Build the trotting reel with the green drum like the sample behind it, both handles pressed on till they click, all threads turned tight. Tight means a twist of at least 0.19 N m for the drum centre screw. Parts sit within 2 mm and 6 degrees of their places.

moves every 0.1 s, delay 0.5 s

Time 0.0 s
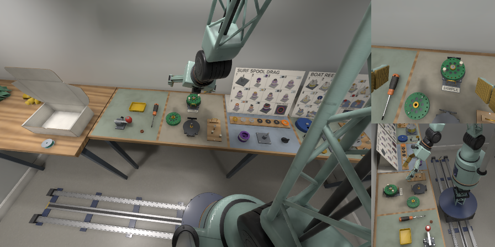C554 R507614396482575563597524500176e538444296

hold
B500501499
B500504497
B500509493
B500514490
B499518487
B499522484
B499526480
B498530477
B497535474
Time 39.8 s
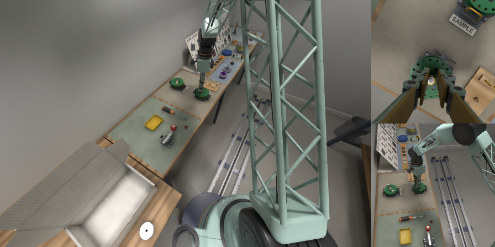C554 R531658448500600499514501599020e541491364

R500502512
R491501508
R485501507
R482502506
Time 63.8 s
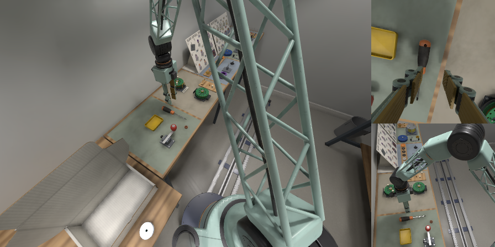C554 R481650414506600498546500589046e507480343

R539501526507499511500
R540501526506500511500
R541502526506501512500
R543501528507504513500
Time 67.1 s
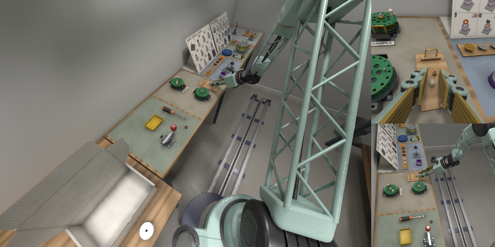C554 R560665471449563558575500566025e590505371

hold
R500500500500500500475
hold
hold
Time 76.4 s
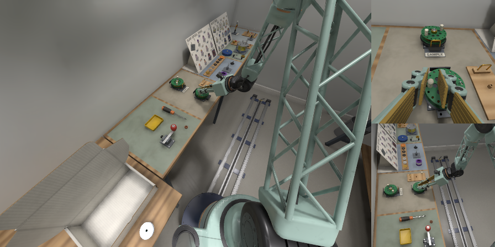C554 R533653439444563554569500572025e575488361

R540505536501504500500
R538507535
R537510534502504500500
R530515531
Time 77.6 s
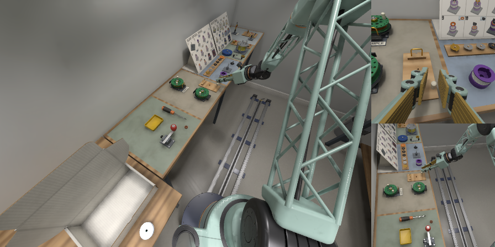C554 R572660476446562558574501568025e599506369

R499501501
R498504502
R497508503
R497512504
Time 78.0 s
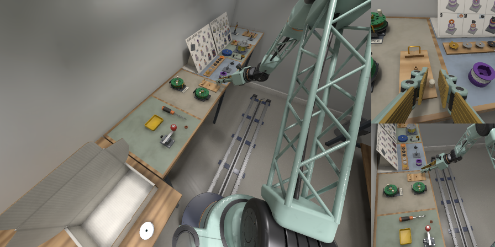C554 R572662477447561559575500567025e599508371

R498514504
R499512502
R499508500
hold
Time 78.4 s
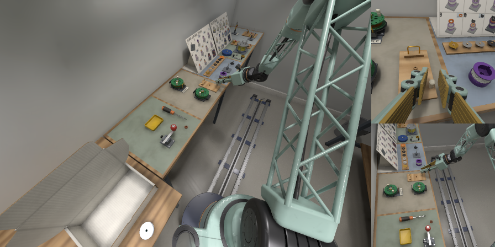C554 R572663478448561559575500566025e598509371

hold
hold
R500500500500500500475
hold
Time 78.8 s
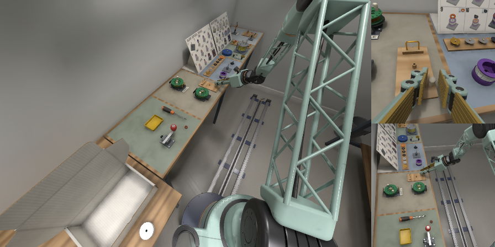C554 R571669479447561559575500566025e598513374

hold
hold
hold
hold
hold
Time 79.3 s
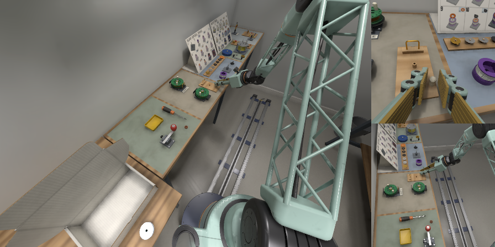C554 R571669479448561559575500566025e598514375

hold
R500492500
R500482499
R497471497500498500500
R492465494
R482468487499497500500
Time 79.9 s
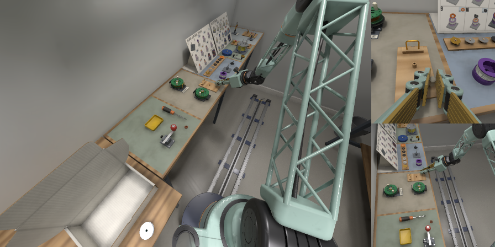C554 R571669479448561559575500566013e598514375

R472476478499497500500
R464489472500497500500
R459496468500496501500
R458500468500496501500
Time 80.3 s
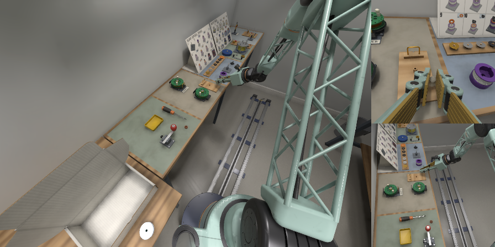C554 R570662478447561559575500566013e597508371

R460502469499496501500
R470505476
R481508485499497501500
R491508493
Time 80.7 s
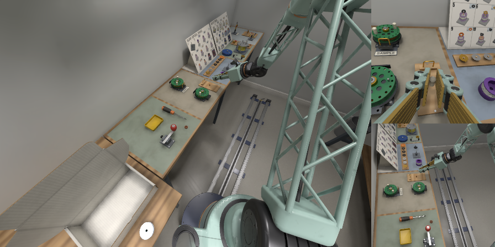C554 R559651469446562558573499569013e590496365

R496507498
hold
hold
hold
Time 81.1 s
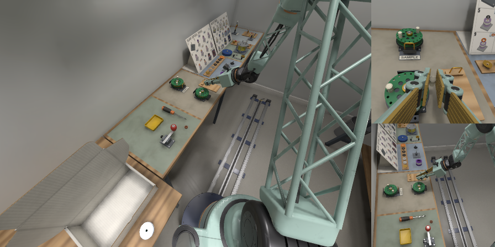C554 R543652457445561556571499571013e581492363

hold
R500501500
hold
R500502500
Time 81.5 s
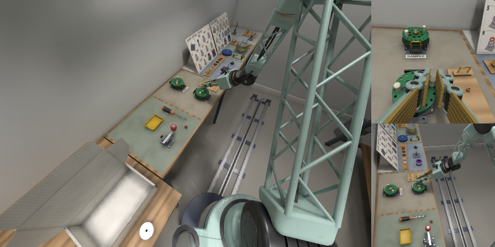C554 R540655454443561555569500572013e580494365

R500504500
R501505500
R500506500
R500506500
R500505500
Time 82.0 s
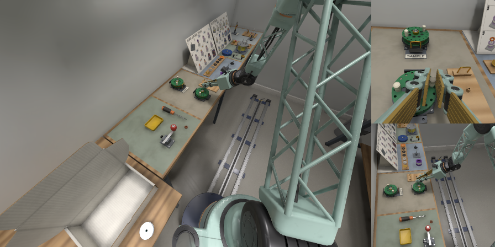C554 R541655455443561555569500572013e581494365

hold
hold
R500500500
hold
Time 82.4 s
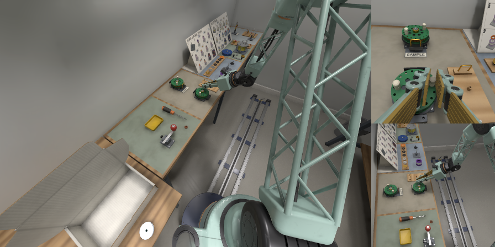C554 R541657455443561555569500572013e581495366

hold
R500501500
R500502500
R500504500
R500506500
R500508500
R500511500
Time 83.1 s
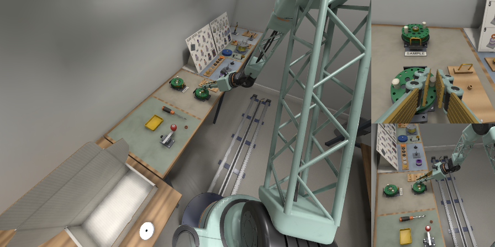C554 R541658454443561555569500572013e581496367

R500512500
R500512500
hold
hold
